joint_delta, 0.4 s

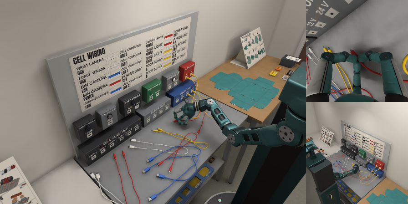R joints 115 36 65 67 -67 110, -19 -593 24, 33 -44 -83, -50 67 -55, 5, tips 0 -9 135, 10 6 136, -10 6 136. Torso joints 584. Base. Camera 857 -3 976, -58 -54 -61, -69 73 1

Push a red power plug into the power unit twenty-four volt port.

R500503533487486536495t500507496i487493490m512493491
